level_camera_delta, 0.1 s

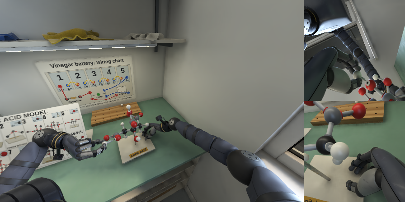R -43 555 429, -64 68 -36, -36 15 92, 22, tips 15 28 124, 24 65 125, 6 65 125, -10 41 66, -22 39 60. L -212 390 260, 86 21 46, -49 13 86, 14, tips 15 -32 125, 25 -61 126, 7 -62 125, -10 -43 56, -22 -42 51. Base. Head 22 33. Camera 591, 0 54 84, 100 0 0

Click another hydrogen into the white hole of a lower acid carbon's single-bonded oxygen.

R501519495497499498509t500500500i500500500m496516506r500500500l500500500 L500501503500500500486t502490497i499505499m500504499r500500500l501501501 B500500500 E499500
